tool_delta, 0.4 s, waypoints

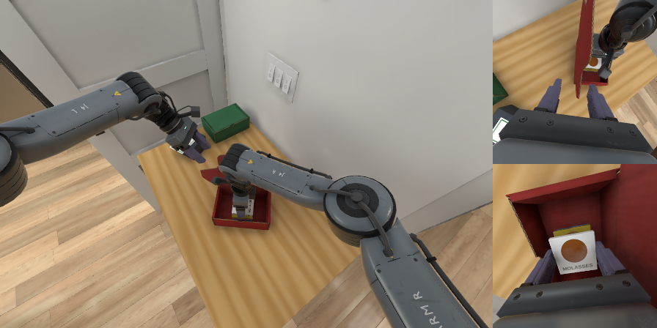R -15 699 308, 0 100 -1, 9 1 100, 75. L -144 522 413, 53 84 -12, -18 -3 -98, 50. Base. Head 4 55. Camera 773, 0 82 58, 100 0 0

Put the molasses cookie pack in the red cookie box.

R499501527500500500513 L500499500500500500500 B500500500 E499500
